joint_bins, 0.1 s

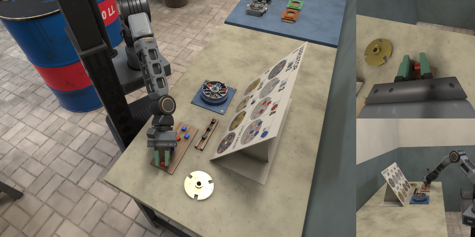R joints 104 41 92 63 -18 129, -150 -621 42, -47 -70 -54, -83 55 0, 21. Torso joints 346. Base. Camera -248 -947 706, 28 54 -79, 85 -53 -5

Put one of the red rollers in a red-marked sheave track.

128 128 128 128 128 128 0 128 128 128 128
